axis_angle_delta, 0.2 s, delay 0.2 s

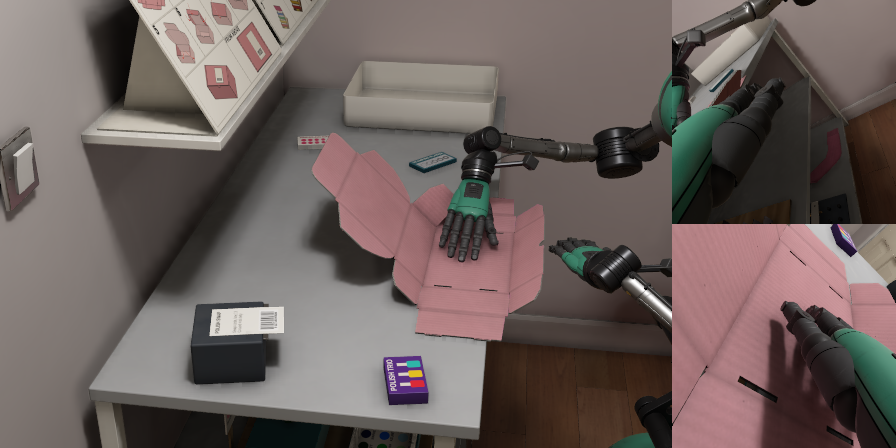R 505 -207 771, 7 12 -99, 28 95 13, 33, tips 57 104 74, 27 145 94, 5 158 97, -18 146 96, -40 121 88. L 325 -32 775, 1 -36 -93, -2 93 -36, 30, tips 55 -104 74, 27 -143 97, 4 -154 102, -18 -144 97, -40 -123 85. Base. Camera 809 1493 1706, -2 -89 -45, -100 3 -2

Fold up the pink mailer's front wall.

right position: 0.1 -0.3 -1.3; rotation: -0.83 0.45 0.32 4.7; gripper: 1.7; thumb: -0.1 0.0 0.0; index: -0.1 -1.0 1.1; middle: -0.1 -1.7 1.8; ring: 0.1 -0.7 0.8; little: -0.1 0.2 -0.3
left position: 2.1 -0.3 0.2; rotation: 0.15 0.99 0.03 0.1; gripper: 3.0; thumb: 0.0 0.0 0.0; index: 0.0 0.0 0.0; ring: 0.0 -0.1 0.0; little: 0.0 0.0 0.0
base: 0.0 0.0 0.0
